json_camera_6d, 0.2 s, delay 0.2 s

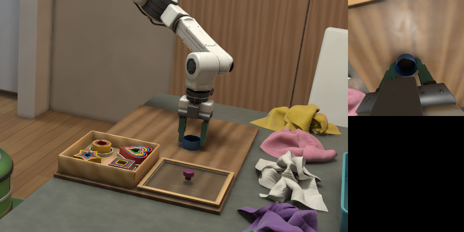R 53 68 1715, -11 94 32, -96 -18 21, 55. Base. Camera 643, 11 -94 -32
{"arm": {"position": [0.053, 0.068, 1.715], "rotation": [-0.256, 0.284, -0.924, -0.961, -0.182, 0.210], "gripper": 0.055}, "base": [0.000, 0.000, 0.000]}

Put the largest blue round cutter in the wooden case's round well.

{"arm": {"position": [0.054, 0.027, 1.698], "rotation": [-0.255, 0.284, -0.924, -0.961, -0.181, 0.209], "gripper": 0.052}, "base": [0.000, 0.000, 0.000]}
